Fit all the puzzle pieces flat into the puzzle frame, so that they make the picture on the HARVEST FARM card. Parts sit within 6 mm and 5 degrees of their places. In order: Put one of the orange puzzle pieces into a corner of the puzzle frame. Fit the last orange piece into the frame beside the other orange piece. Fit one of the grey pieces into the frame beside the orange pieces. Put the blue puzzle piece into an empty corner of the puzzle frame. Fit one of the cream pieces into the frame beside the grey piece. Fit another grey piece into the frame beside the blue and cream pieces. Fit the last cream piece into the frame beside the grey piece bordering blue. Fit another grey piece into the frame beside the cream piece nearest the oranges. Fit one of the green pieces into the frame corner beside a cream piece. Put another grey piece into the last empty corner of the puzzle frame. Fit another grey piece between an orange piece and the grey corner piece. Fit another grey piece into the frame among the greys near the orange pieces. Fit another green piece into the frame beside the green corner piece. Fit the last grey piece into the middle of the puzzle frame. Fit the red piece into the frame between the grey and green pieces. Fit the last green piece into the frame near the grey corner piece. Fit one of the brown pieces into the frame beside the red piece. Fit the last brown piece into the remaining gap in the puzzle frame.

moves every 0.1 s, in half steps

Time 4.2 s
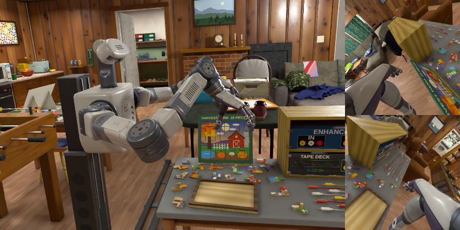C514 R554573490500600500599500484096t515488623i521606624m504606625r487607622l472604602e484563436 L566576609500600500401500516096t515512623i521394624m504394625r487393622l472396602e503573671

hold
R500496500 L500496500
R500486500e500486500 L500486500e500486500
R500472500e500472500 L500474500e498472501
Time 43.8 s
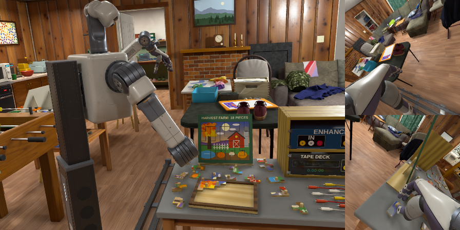C514 R514640586511599508599489497017t515531624i524563626m507563625r490540566l479539559e508599503 L485538682500600500419500442096t515512623i521394624m504394625r487393622l472396602e397535683

R499518498
R499520498t500504501i500494500m500495500
R500518500
R500512500t500504500i500493499m500495500
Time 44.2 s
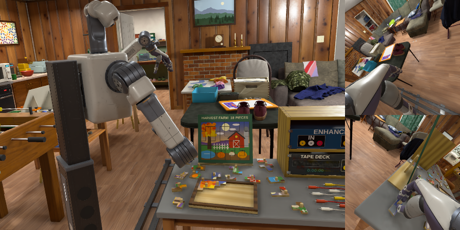C514 R514643586511599508599489497010t515534625i524558626m507559625r490540566l479539559e507599502 L485538682500600500419500442096t515512623i521394624m504394625r487393622l472396602e397535683

Rt500506500i500493500m500495500
Rt500506500i500494500m500495500
Rt500503500i499500500m500495500
Rt501504498i499497498m499498498
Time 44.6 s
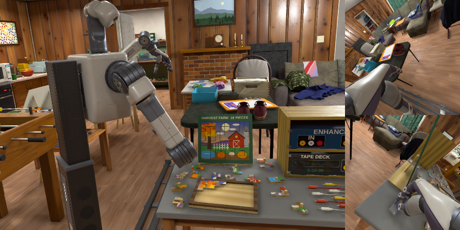C514 R514643586511599508599489497004t515536625i524555626m507556626r490540566l479539559e507599502 L485538682500600500419500442096t515512623i521394624m504394625r487393622l472396602e397535683

Rt501508497i498496498m499497498r500500498l500500498
R500496500t501508497i499495498r500500497
R500486500t501508497i499495498m500496498l501500497
R502468499r500500497
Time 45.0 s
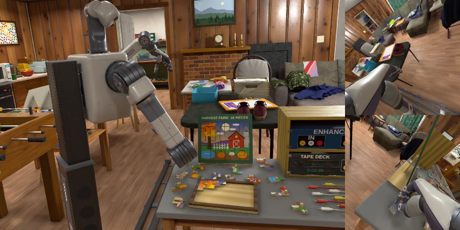C514 R514642586511599508599489497003t515537624i524554625m506556625r490540563l479539557e507599502 L485538682500600500419500442096t515512623i521394624m504394625r487393622l472396602e397535683

R505454496500496500500t501508498i499495499r500500497l501501498e518486500
R513454487498486501500l500500498
R524460475498478501500r500500497l500500498
R535478461497470500500
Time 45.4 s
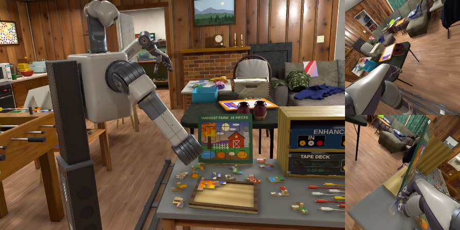C514 R517633582510599509599489508003t515537625i524554626m506556625r491540560l479539554e512595498 L485538682500600500419500442096t515512623i521394624m504394625r487393622l472396602e397535683

R544492453497464500500r500501498l500501498
R549498446498462501500e544434403
R549498446498462501500e540426404
R549500446498462501500m500497499r499501499l500501499e531420406
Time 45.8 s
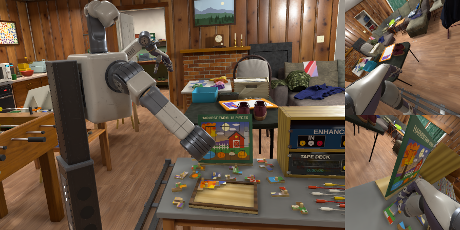C514 R527633571507599509593490535003t515537625i524554626m506556625r491541558l479540553e521582479 L485538682500600500419500442096t515512623i521394624m504394625r487393622l472396602e397535683

R548502445498462501500e522418411
R549500443498462501500
R549500443500462503500
R549500446501462502500
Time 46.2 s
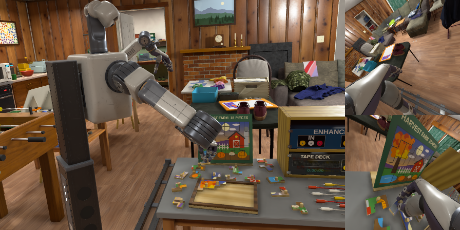C514 R537633559504600509580492560003t515537625i524554626m506556625r490541558l478541552e524565462 L485538682500600500419500442096t515512623i521394624m504394625r487393622l472396602e397535683

R549500446501462502500
R547498447500464500500
R549498446501464502500
R548500445501462502500
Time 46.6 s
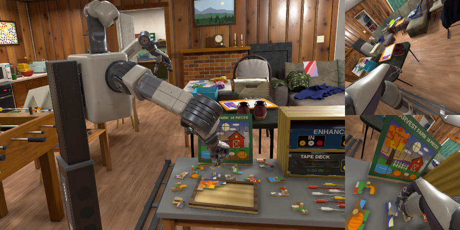C514 R547633548500599510561492579003t515537625i524554626m506556625r490541558l478541552e523550451 L485538682500600500419500442096t515512623i521394624m504394625r487393622l472396602e397535683

R546500449501462502500
R536500462503472500500
R526498475503482500500e507468499
R516500479500486500500
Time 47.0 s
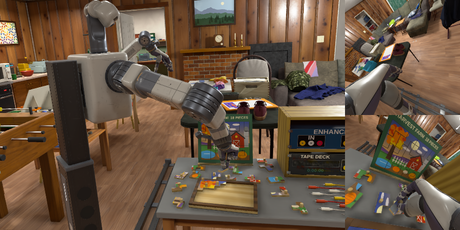C514 R554632540498599511546491588003t515537625i524554626m506556625r490541558l478541552e524541449 L485538682500600500419500442096t515512623i521394624m504394625r487393622l472396602e397535683

R517500480500486500500
R515502480500486500500
R517500480500486500500
R517500480500486500500
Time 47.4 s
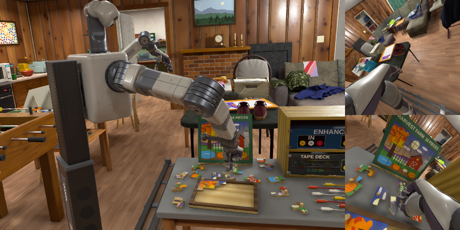C514 R557633536497599511537491593003t515537625i524554626m506556625r490541558l478541552e525537449 L485538682500600500419500442096t515512623i521394624m504394625r487393622l472396602e397535683

R519500482500486500500
R517500480500486500500
R517500480503486500500
R520500478503484500500
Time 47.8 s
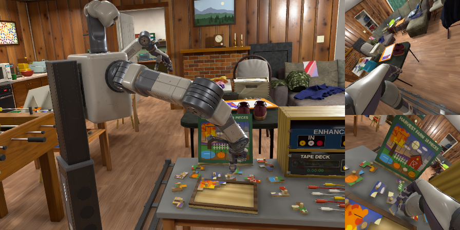C514 R561633532496599512527490596003t515537625i524554626m506556625r490541558l478541552e524537448 L485538682500600500419500442096t515512623i521394624m504394625r487393622l472396602e397535683

R531500466503476500500
R542500454502466499500
R547500447503462500500
R546500449503462500500
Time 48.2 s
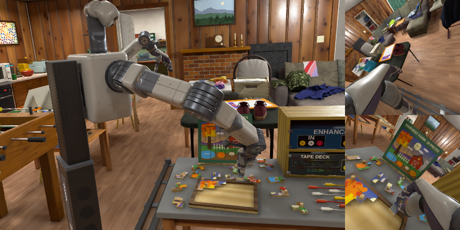C514 R570632522493599512505488599003t515537625i524554626m506556625r490541558l478541552e524540449 L485538682500600500419500442096t515512623i521394624m504394625r487393622l472396602e397535683

R541500455504466499500
R532502463504470499500
R519508476502478499500
R509514489500488500500
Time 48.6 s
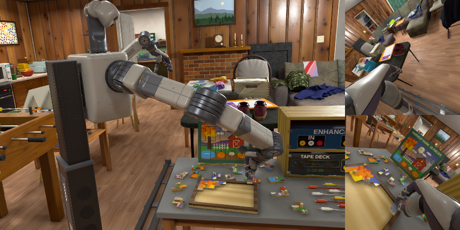C514 R575633516492599513487486598003t515537625i524554626m506556625r490541558l478541552e527545454 L485538682500600500419500442096t515512623i521394624m504394625r487393622l472396602e397535683

R503520497
R500522500
R500518500
R500512500
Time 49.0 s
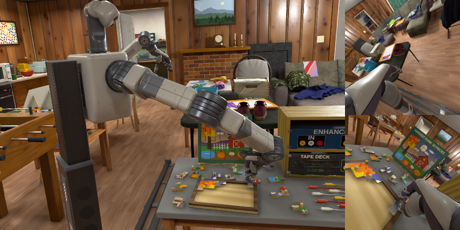C514 R576637515491599513485486598003t515537625i524554626m506556625r490541558l478541552e528547456 L485538682500600500419500442096t515512623i521394624m504394625r487393622l472396602e397535683

hold
hold
hold
R500500500498502501500
R499500498497502503500
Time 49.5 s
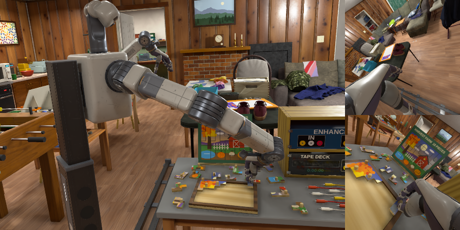C514 R576638515491599512486486598003t515537625i524554626m506556625r490541558l478541552e528548456 L485538682500600500419500442096t515512623i521394624m504394625r487393622l472396602e397535683

R499500498494502502500t500508498r500501499
R500500500494502502500
R500504500
R500508500
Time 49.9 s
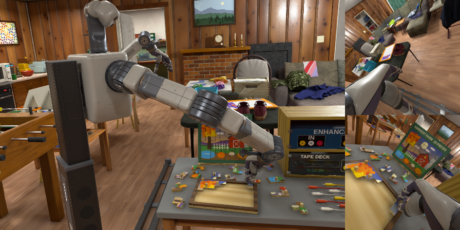C514 R575638515490599510487489599003t514537625i524554626m506556625r490542557l478541552e528547457 L485538682500600500419500442096t515512623i521394624m504394625r487393622l472396602e397535683

R500510500
R500510500
R501510502
R504506502
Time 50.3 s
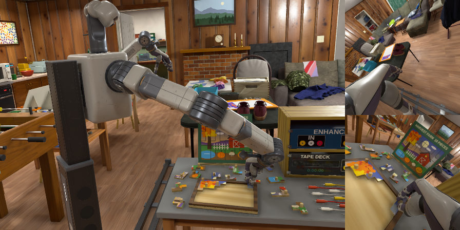C514 R576640515490599510487489599003t514537625i524554626m506556625r490542557l478541552e529549457 L485538682500600500419500442096t515512623i521394624m504394625r487393622l472396602e397535683

R505504503
R504504502
hold
R499502498500502500500
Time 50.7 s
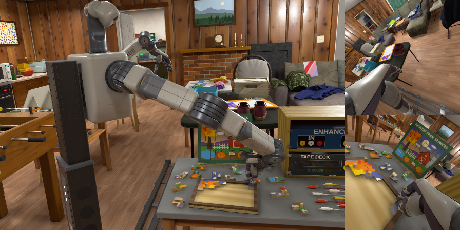C514 R576641516490599510487489599003t514537625i524554626m506556625r490542557l478541552e529550458 L485538682500600500419500442096t515512623i521394624m504394625r487393622l472396602e397535683

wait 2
Rt501506498i499496499m500497499
R500502500t500502500i500499500m500499500
Rt500499500i500501500m500501500
Rt500497500i500504500m500503500
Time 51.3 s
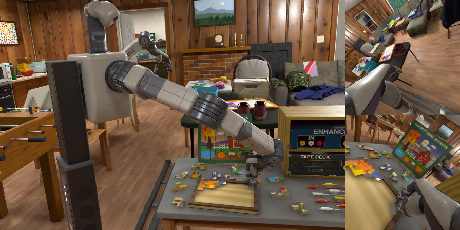C514 R576641516490599510488489599004t514537625i524554626m507557626r490542557l478541552e529549458 L485538682500600500419500442096t515512623i521394624m504394625r487393622l472396602e397535683

R500500500t500495500i501508501m500505500
R500494500t501494500i500509500m500507500r500499504l500499502
R498480504t501494500i499505499m500504500l501497503
R491470511500502500500i499503498l500498506
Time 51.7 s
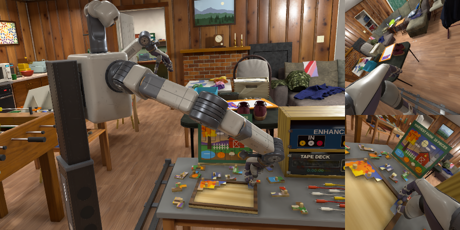C514 R576639516490599510488489599017t515531625i524562626m507563626r490541560l478540554e529548457 L485538682500600500419500442096t515512623i521394624m504394625r487393622l472396602e397535683

R474474525497508497500r500500502
R455482537495514497500t500500499i500501500r500500502
R437492553495518497500t500501500r500500502l501500502
R429498562493520495500r500500502
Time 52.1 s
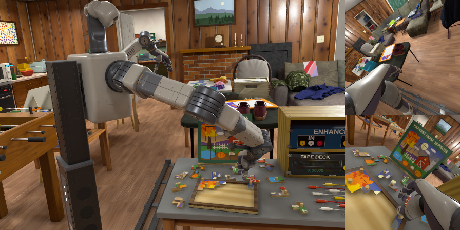C514 R570635521492599508494492600019t515530624i524564625m507563626r490541562l478539558e526543452 L485538682500600500419500442096t515512623i521394624m504394625r487393622l472396602e397535683

R423500567493520495500r500500502
R426498567493520495500r500500502
R434498558495516497500
R444498549497514497500
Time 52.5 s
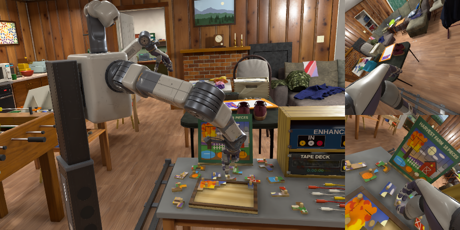C514 R553635536497600503509497600018t515531625i524563625m507563626r490541565l479539559e526541451 L485538682500600500419500442096t515512623i521394624m504394625r487393622l472396602e397535683

R452500543497514497500r500499501
R457500539495512497500e513502515
R460502533495512497500
R474504525497510497500
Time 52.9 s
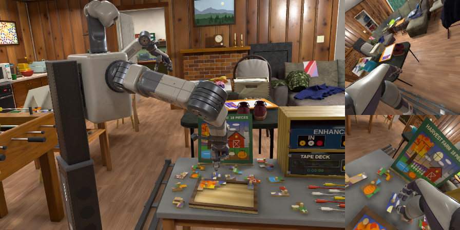C514 R543635544499600500518500598018t515531625i524563625m507563626r490540566l479539559e528541453 L485538682500600500419500442096t515512623i521394624m504394625r487393622l472396602e397535683

R487510513
R497514503500504500500
R502518499500502500500
R502516499
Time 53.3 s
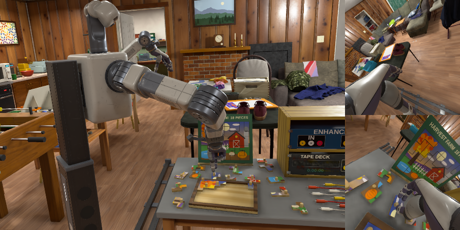C514 R542638546500600500521500598018t515531625i524563625m507563626r490540566l479539559e528544454 L485538682500600500419500442096t515512623i521394624m504394625r487393622l472396602e397535683

R500510500
hold
hold
hold
R500506500
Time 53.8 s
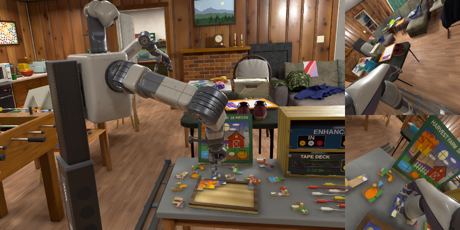C514 R542639546500600500521500598018t515531625i524563625m507563626r490540566l479539559e528545455 L485538682500600500419500442096t515512623i521394624m504394625r487393622l472396602e397535683

R500512500
R500518500
R502520499t500506500i500495500m500494500
R500518500
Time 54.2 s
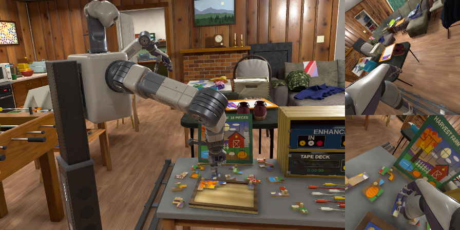C514 R542642546500600500521500598016t515532625i524563626m507562626r490540566l479539559e528546456 L485538682500600500419500442096t515512623i521394624m504394625r487393622l472396602e397535683

R500510500t500506500i500494500m500494500
R501504502t500506500i500494500m500494500
Rt500504500i500494500m500494500
Rt500500499i500494499m500499499
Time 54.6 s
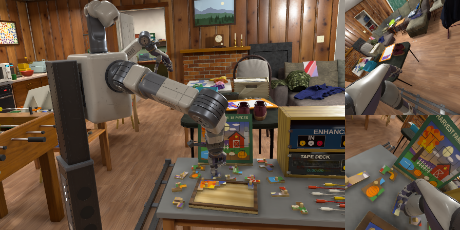C514 R542644546500600500521500598005t515536625i524556626m507556627r490540566l479539559e528547456 L485538682500600500419500442096t515512623i521394624m504394625r487393622l472396602e397535683

Rt500506498i499498499m500496498
Rt501511496i499497498m499495497r500500498l500501498
R500494500t501511497i499499499r500500497l501500497
R500486500t501509498m499496498
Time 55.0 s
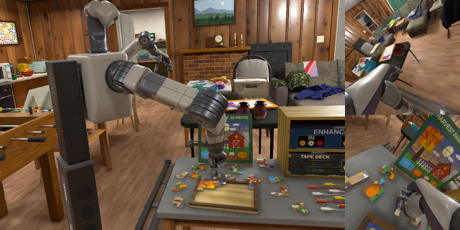C514 R542643546500600500521500598003t515538624i524555625m506555626r490540564l479539558e528547456 L485538682500600500419500442096t515512623i521394624m504394625r487393622l472396602e397535683

R500468500500502500500t500507498i499497499r500500497l500500498
R500454497500504500500i499496499l500501498
R503454495500512500500r500501498
R507464489500522500500
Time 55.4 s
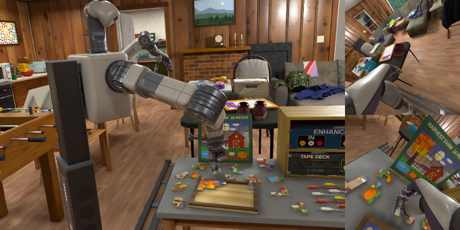C514 R542636545500600500525500597003t515538625i524556626m506555626r490540561l479540555e527543453 L485538682500600500419500442096t515512623i521394624m504394625r487393622l472396602e397535683

R510478484500532500500
R512492480500536500500
R516498479499538498500
R516500479500538500500
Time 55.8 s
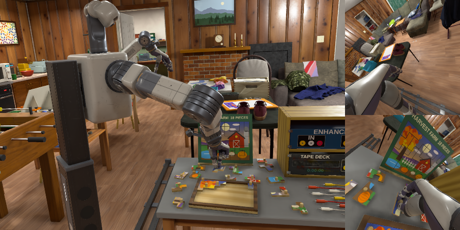C514 R545633542500600500548500588003t515538625i524555626m506555626r490541561l479540555e524543449 L485538682500600500419500442096t515512623i521394624m504394625r487393622l472396602e397535683

R516500479500538500500
R516500479502538499500
R516498479500538497500r500501499l500500499
R515500477500538500500
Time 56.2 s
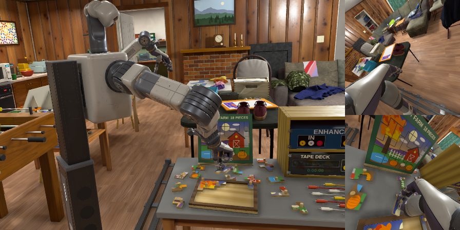C514 R548633537501600500570499572003t515538625i524555626m506555626r490541561l479540555e522543448 L485538682500600500419500442096t515512623i521394624m504394625r487393622l472396602e397535683

R515500477500538500500
R515502477500538500500
R513500478499538498500
R515500480499538498500
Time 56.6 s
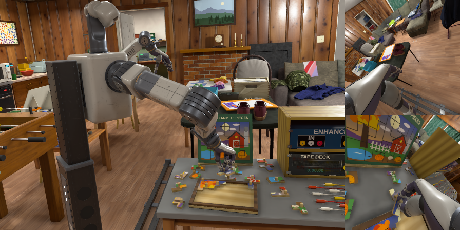C514 R551633532501600500587499550003t515538625i524555626m506555626r490542560l479540554e522544447 L485538682500600500419500442096t515512623i521394624m504394625r487393622l472396602e397535683

R516500479500538500500
R516500479500538500500e505504506
R515500477500538500500e508502509
R513500478500536500500
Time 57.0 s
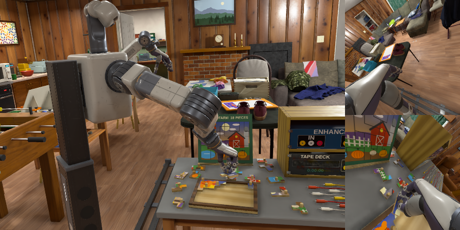C514 R554632528501600500597499524003t515538625i524555626m506555626r490542560l479540554e522545449 L485538682500600500419500442096t515512623i521394624m504394625r487393622l472396602e397535683

R515502477499536498500
R516502479499538498500
R516500479500538500500
R513500478500538500500
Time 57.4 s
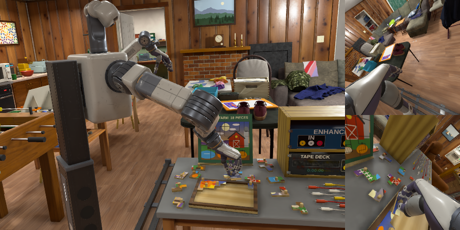C514 R558633523502600499600498497003t515538625i524555626m506555626r490542560l479540554e523547450 L485538682500600500419500442096t515512623i521394624m504394625r487393622l472396602e397535683

R513500481500534500500
R511502485500530500500
R508506491499520498500
R502514496499510498500
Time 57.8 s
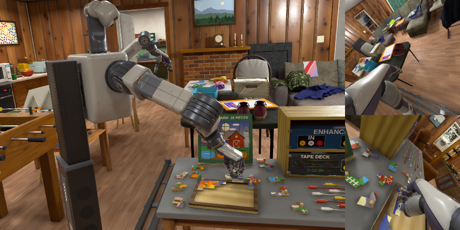C514 R560633520502600499597498476003t515538625i524555626m506555626r490542560l479540554e524549452 L485538682500600500419500442096t515512623i521394624m504394625r487393622l472396602e397535683

R500520500
R500522500
R500516500
R500510500
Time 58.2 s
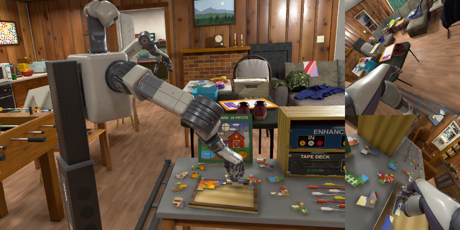C514 R560637520502600499597498475003t515538625i524555626m506555626r490542560l479540554e524551453 L485538682500600500419500442096t515512623i521394624m504394625r487393622l472396602e397535683

hold
R500502500i499495498
hold
hold
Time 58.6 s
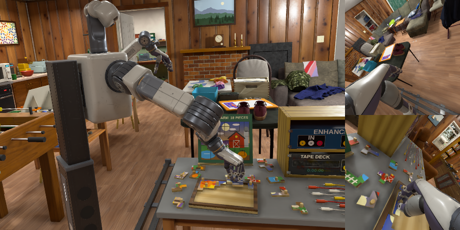C514 R560638520502600499597498475003t515538625i524555625m506555626r490542560l479540554e524552453 L485538682500600500419500442096t515512623i521394624m504394625r487393622l472396602e397535683

R500500500502506499500
R498502501502510499500
R498502501502512499500
R498502501503512500500
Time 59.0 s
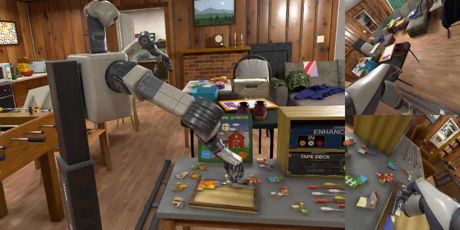C514 R560638520503600499595497470003t515538625i524555625m506555626r490542560l479540554e524553454 L485538682500600500419500442096t515512623i521394624m504394625r487393622l472396602e397535683

R500504500
R500508500500504500500
R500510500
R500510500
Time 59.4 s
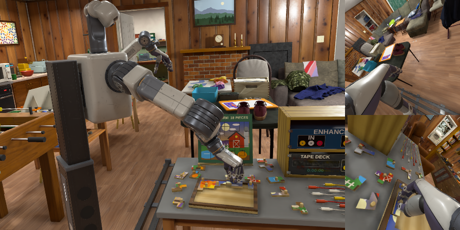C514 R560640520503600500594498465003t515538625i524555625m506555626r490542560l479540554e524554455 L485538682500600500419500442096t515512623i521394624m504394625r487393622l472396602e397535683

R500508503
R498506504
R498504504
R500504503
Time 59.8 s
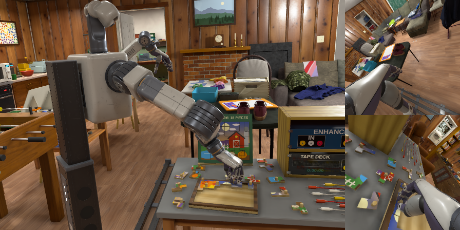C514 R559641520503600500594497465003t515538625i524555625m506555626r490542560l479540554e525555456 L485538682500600500419500442096t515512623i521394624m504394625r487393622l472396602e397535683

hold
hold
R498502501500502500500
Rt500505499i499497499m500497499
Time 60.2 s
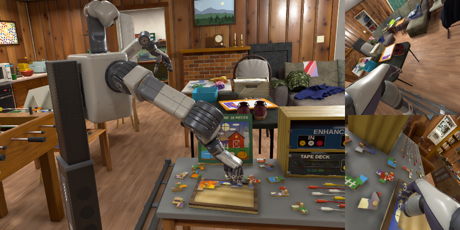C514 R559641521503600500593497464002t514538625i524555625m506555626r490542560l479540554e525556456 L485538682500600500419500442096t515512623i521394624m504394625r487393622l472396602e397535683

R500502500500502500500t500502500i500499500m500499500
R500504500t500499500i500501500m500501500
Rt500497500i500503500m500503500
Rt500494500i500505500m500505500
R500498500t500494500i500506500m500506500r500500502l500500502
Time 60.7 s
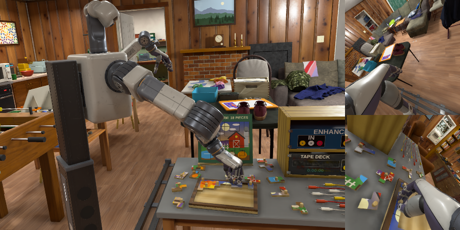C514 R559641521503600500593497464007t514536624i524558625m506558626r490542560l479540554e525556456 L485538682500600500419500442096t515512623i521394624m504394625r487393622l472396602e397535683

R500490500t501493500m500504499r500499504l500500503
R505478503500498500500t501496500i500502500r500499505
R512468511500492500500i499502500m500502500r500499503
R530472530500482500500r500500502l500500502
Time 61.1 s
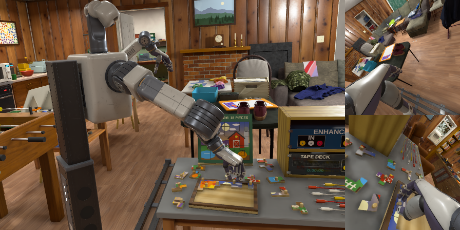C514 R560637522503600500594497466017t515530624i524562625m506562625r490540565l478540557e525554455 L485538682500600500419500442096t515512623i521394624m504394625r487393622l472396602e397535683

R551484549498474501500e518498521
R569494564498468501500e525506536
R577498574498466501500r500500501
R580500577500464500500
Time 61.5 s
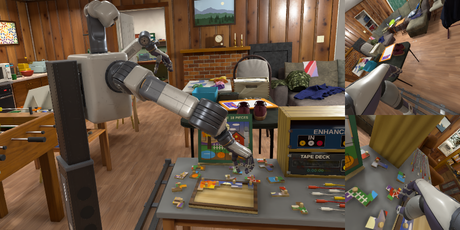C514 R573635534502600499599498487018t515530624i523563625m506563626r490541566l478540559e529556462 L485538682500600500419500442096t515512623i521394624m504394625r487393622l472396602e397535683

R581498578501464502500l500499501
R581498578500464500500
R581500578500466500500l501499501
R580500577500466500500e526506569
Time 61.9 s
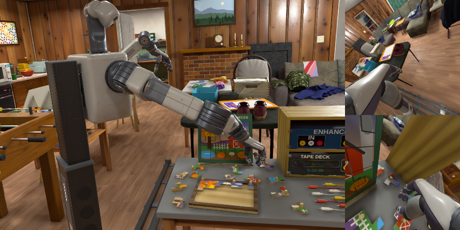C514 R590635550501600499599500513019t515530624i523563625m506563626r490541566l478539560e534559474 L485538682500600500419500442096t515512623i521394624m504394625r487393622l472396602e397535683

R578500575500464500500e527500573
R571498566500466500500
R558500553501470502500
R537504535503480500500
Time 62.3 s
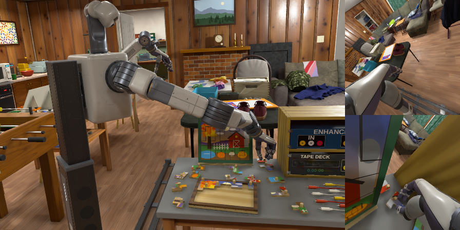C514 R605635564499600499593501536019t515530624i523563625m506563626r490541566l479539560e539559489 L485538682500600500419500442096t515512623i521394624m504394625r487393622l472396602e397535683

R518510516502490499500
R507516505
R501518502
R497516500
